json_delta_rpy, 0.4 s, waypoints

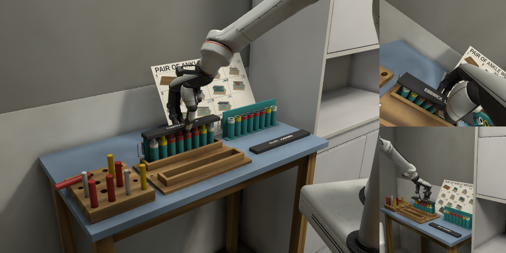R 518 428 930, 2 6 -100, 92 38 4, 32, tips 21 36 176, 34 89 178, 9 90 177, -14 61 81, -31 59 73. Base. Camera -548 593 1357, 91 -16 -38, -18 -98 -1

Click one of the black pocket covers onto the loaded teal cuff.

{"arm": {"position": {"x": -0.8, "y": -1.3, "z": -18.1}, "rotation": {"roll": 0.5, "pitch": 0.5, "yaw": -0.1}, "grip": 0.13, "thumb": {"thumb_x": 5.0, "thumb_y": 44.1, "thumb_z": -15.5}, "index": {"index_x": -3.7, "index_y": -23.7, "index_z": -8.6}, "middle": {"middle_x": -1.0, "middle_y": -18.1, "middle_z": -7.6}, "ring": {"ring_x": -0.1, "ring_y": -0.6, "ring_z": -1.4}, "little": {"little_x": 0.7, "little_y": -0.7, "little_z": -0.5}}, "base": {"forward": -1.0, "left": -0.1, "turn_left": 0.0}}
